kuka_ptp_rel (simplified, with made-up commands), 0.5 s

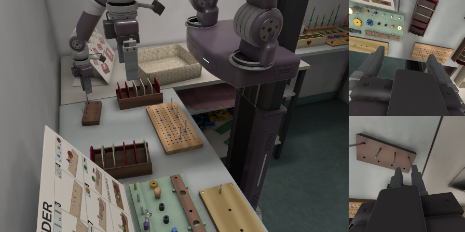R joints 12 67 17 60 -4 34 -28, 546 -301 105, 1 -4 -100, 34 -94 4, 22. L joints 2 8 18 99 0 55 -2, 429 196 420, 0 0 -100, 0 -100 0, 94. Torso joints 865. Base. Camera 525 837 718, -26 -77 -58, -95 32 1

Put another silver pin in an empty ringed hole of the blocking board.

R: PTP_REL {A1 0.21, A2 0.18, A3 -0.23, A4 -0.23, A5 0.05, A6 0.28, A7 -0.26}
L: PTP_REL {A1 -0.04, A2 0.03, A3 -0.01, A4 -0.03, A5 -0.01, A6 0.02, A7 0.05}
